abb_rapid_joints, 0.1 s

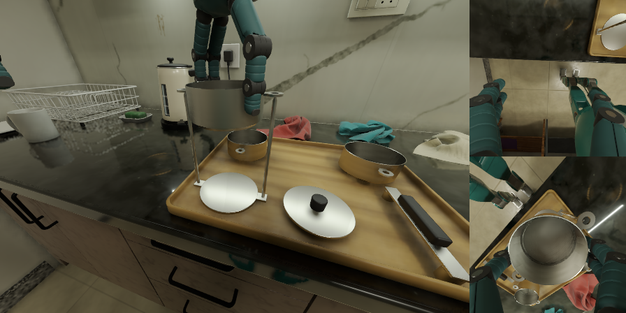R joints 114 19 -83 77 108 -84 30, 412 108 1033, 0 -1 -100, 65 76 0, 98, tips 0 -58 146, 12 57 146, -12 57 146. L joints 9 115 10 131 -63 83 -46, 275 343 1065, 0 0 -100, 0 -100 0, 126, tips 0 75 145, 12 -74 147, -12 -74 147. Torso joints 487. Base. Head 18 30. Camera 194 27 1068, 82 26 -50, 30 -95 0
T_ROB_R: MoveAbsJ [113.6,19.1,-83.2,77.1,108.0,-84.2,30.3], vmax, fine, tool0;
T_ROB_R: g_MoveTo 98.1;
T_ROB_R: Set_thumb [0.0,-58.0,145.5];
T_ROB_R: Set_index [11.5,57.2,146.5];
T_ROB_R: Set_middle [-11.5,57.2,146.5];
T_ROB_L: MoveAbsJ [9.5,115.3,10.5,131.2,-62.9,82.6,-45.8], vmax, fine, tool0;
T_ROB_L: g_MoveTo 126.1;
T_ROB_L: Set_thumb [0.0,75.2,145.4];
T_ROB_L: Set_index [11.5,-74.1,146.5];
T_ROB_L: Set_middle [-11.5,-74.1,146.5];
Set_torso [486.6];
Set_base [0.0,0.0,0.0];
Set_head [17.7,30.2];

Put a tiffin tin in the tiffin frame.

T_ROB_R: MoveAbsJ [113.1,19.0,-83.4,77.4,107.6,-83.8,30.5], vmax, fine, tool0;
T_ROB_R: g_MoveTo 83.0;
T_ROB_R: Set_thumb [0.0,-28.0,144.9];
T_ROB_R: Set_index [11.5,32.1,146.5];
T_ROB_R: Set_middle [-11.5,31.6,146.5];
